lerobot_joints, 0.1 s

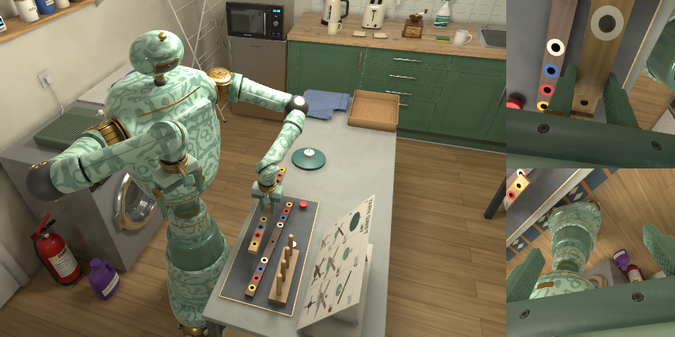R joints 120 48 -93 113 -109 123 -157, 371 -225 442, 0 0 -100, 0 -100 0, 110. L joints 76 37 -105 111 93 -85 40, 357 134 106, 0 1 -100, -89 -45 0, 30. Torso joints 466. Base. Camera 994 -567 1127, -54 54 -65, 72 69 -3
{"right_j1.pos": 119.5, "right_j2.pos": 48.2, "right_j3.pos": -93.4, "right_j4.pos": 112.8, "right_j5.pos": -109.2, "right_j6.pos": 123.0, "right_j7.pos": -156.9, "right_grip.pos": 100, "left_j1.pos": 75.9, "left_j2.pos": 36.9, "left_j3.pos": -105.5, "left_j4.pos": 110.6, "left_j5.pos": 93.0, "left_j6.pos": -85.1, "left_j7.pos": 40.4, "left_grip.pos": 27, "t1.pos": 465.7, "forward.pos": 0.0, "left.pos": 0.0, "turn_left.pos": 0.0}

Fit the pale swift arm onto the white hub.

{"right_j1.pos": 119.6, "right_j2.pos": 48.2, "right_j3.pos": -93.4, "right_j4.pos": 112.8, "right_j5.pos": -109.2, "right_j6.pos": 123.1, "right_j7.pos": -156.8, "right_grip.pos": 100, "left_j1.pos": 77.1, "left_j2.pos": 47.0, "left_j3.pos": -105.9, "left_j4.pos": 116.5, "left_j5.pos": 93.0, "left_j6.pos": -84.9, "left_j7.pos": 35.9, "left_grip.pos": 0, "t1.pos": 465.8, "forward.pos": 0.2, "left.pos": -0.1, "turn_left.pos": 0.0}
